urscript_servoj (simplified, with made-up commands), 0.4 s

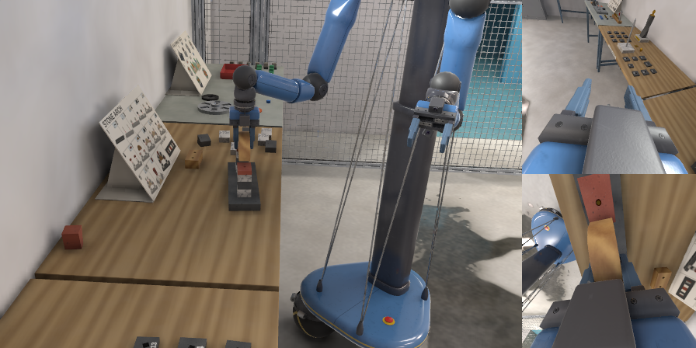R joints 3 16 95 0 -111 -54, 525 -239 162, 0 0 -100, 78 -62 0, 40. L joints 22 -8 136 0 -60 0, 511 391 366, 86 35 -37, 38 -93 0, 62. Torso joints 832. Base. Camera 1545 932 796, -62 -66 -43, -74 67 3
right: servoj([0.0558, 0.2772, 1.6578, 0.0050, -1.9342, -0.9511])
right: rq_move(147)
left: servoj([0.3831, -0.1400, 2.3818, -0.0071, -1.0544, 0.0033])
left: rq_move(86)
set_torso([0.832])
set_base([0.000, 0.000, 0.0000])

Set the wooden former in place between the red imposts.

right: servoj([0.0551, 0.2723, 1.6368, 0.0046, -1.9085, -0.9507])
right: rq_move(103)
left: servoj([0.3838, -0.1398, 2.3813, -0.0062, -1.0541, 0.0028])
set_base([0.000, 0.000, -0.0001])
